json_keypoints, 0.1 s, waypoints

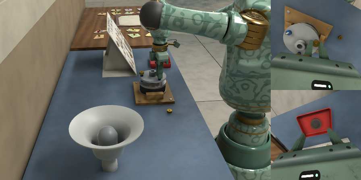R 537 -340 125, 0 0 -100, -35 94 0, 75. L 419 67 124, 0 -1 -100, -54 84 -1, 20. Base. Camera 86 1215 688, 32 -82 -47, -93 -36 -1
{"right": {"points": [536.6, -339.7, 244.8, 553.5, -384.7, 125.0, 520.2, -295.5, 124.6]}, "left": {"points": [419.3, 68.0, 244.2, 408.5, 84.2, 124.1, 430.2, 50.4, 124.3]}, "base": [0.0, 0.0, 0.000]}

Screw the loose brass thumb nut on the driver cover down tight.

{"right": {"points": [535.3, -339.1, 244.9, 552.5, -384.6, 125.3, 520.1, -295.1, 124.5]}, "left": {"points": [418.8, 68.9, 244.0, 416.1, 78.0, 124.0, 421.0, 58.4, 124.1]}, "base": [0.0, 0.0, 0.001]}
